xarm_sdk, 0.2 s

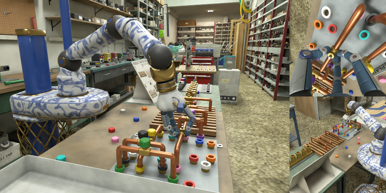R 644 -245 61, 22 10 -97, -97 2 -22, 11, tips 0 -30 146, 4 2 146, -6 2 145. Base. Camera 734 -857 338, -30 92 -24, 95 31 -1
arm.set_servo_cartesian([643.9, -245.4, 61.0, -167.0, 5.7, -89.6])
arm.set_gripper_position(66)
arm.move_thumb(0.0, -29.7, 145.7)
arm.move_index(4.4, 2.0, 146.2)
arm.move_middle(-5.6, 2.4, 145.4)
base.move(0.0, 0.0, 0.0)

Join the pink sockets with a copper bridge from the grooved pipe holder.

arm.set_servo_cartesian([644.1, -245.4, 54.1, -166.9, 5.6, -89.7])
arm.set_gripper_position(124)
arm.move_thumb(0.0, -10.2, 137.4)
arm.move_index(-20.6, -12.1, 124.8)
arm.move_middle(18.4, -10.4, 126.2)
base.move(-0.2, 0.0, 0.0)
